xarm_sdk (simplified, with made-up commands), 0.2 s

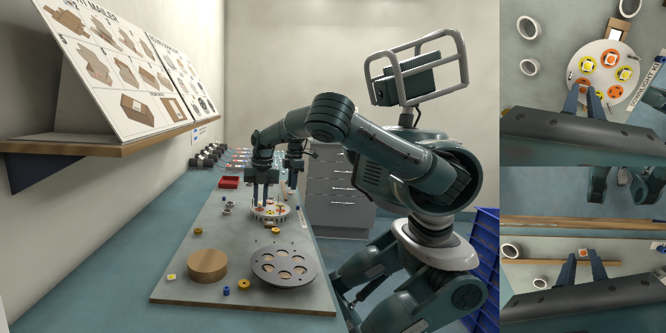R 331 -216 50, 1 0 -100, -25 97 0, 26. L 459 25 65, 0 0 -100, -100 0 0, 17. Base. Camera 455 828 392, 5 -97 -25, -100 -6 3
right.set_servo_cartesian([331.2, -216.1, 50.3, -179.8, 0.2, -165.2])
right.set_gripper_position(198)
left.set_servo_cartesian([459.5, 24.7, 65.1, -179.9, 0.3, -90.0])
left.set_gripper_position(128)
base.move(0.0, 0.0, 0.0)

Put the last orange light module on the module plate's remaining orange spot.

right.set_servo_cartesian([331.9, -215.9, 30.6, -180.1, 0.0, -166.2])
left.set_servo_cartesian([460.2, 23.9, 59.0, -179.9, 0.3, -90.0])
left.set_gripper_position(74)
base.move(-0.2, 0.0, 0.0)
